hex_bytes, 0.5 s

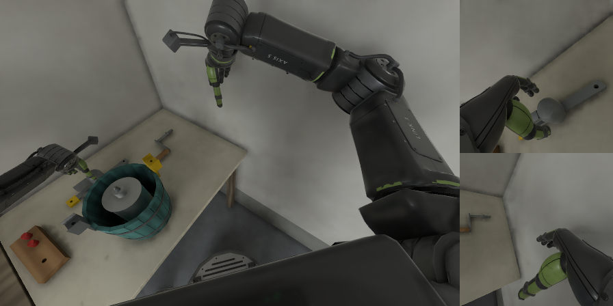R -41 283 459, 1 100 0, -22 0 98, 96, tips 15 -12 123, 21 106 124, 4 106 125, -13 107 122, -28 104 102. L -585 586 358, -1 100 -1, 83 0 -56, 72, tips 15 -4 124, 24 -91 126, 7 -91 126, -10 -41 66, -21 -39 60. Base. Camera 1433, 0 79 62, 100 0 0

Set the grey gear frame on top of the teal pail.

8008008008008008000008008008008008008008008008008008008008008008008157F49AC7FE8017F22C6800800800800800800800800800800800800800800800800800800
